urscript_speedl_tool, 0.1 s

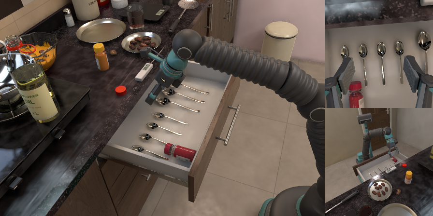R -65 597 708, -44 87 22, 45 0 89, 72. Camera 778, -5 68 73, 100 7 0

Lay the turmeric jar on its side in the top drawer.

speedl(in_tool([0.157, 0.093, 0.032, -0.05, 0.73, 0.06]), a=5)
rq_move(64)
